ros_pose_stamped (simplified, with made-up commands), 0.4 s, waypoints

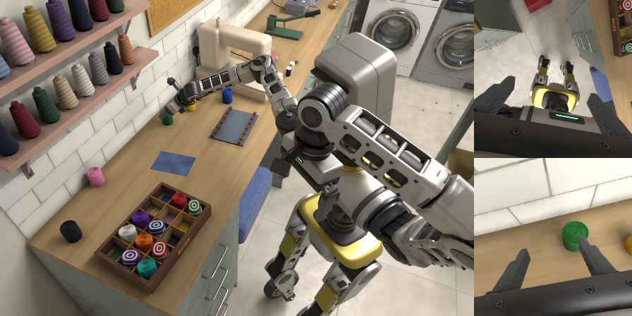R 285 -775 114, 39 -59 -71, -82 -58 3, 73. L 267 83 482, 0 0 -100, 0 -100 0, 110. Base. Camera 582 379 993, -34 -61 -71, -88 48 1
right_pose: {position: {x: 0.2851, y: -0.7754, z: 0.1141}, orientation: {x: 0.823, y: -0.420, z: 0.332, w: 0.189}}
right_gripper: {position: 0.0733}
left_pose: {position: {x: 0.2669, y: 0.0829, z: 0.4820}, orientation: {x: 1.000, y: 0.000, z: 0.000, w: 0.000}}
left_gripper: {position: 0.1100}
base: {forward: 0.0000, left: 0.0000, turn_left: 0.000}

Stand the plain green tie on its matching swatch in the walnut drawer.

right_pose: {position: {x: 0.2619, y: -0.8152, z: 0.1041}, orientation: {x: 0.799, y: -0.444, z: 0.355, w: 0.196}}
left_pose: {position: {x: 0.2670, y: 0.0827, z: 0.4824}, orientation: {x: 1.000, y: 0.000, z: 0.000, w: 0.000}}
base: {forward: 0.0001, left: 0.0001, turn_left: 0.000}
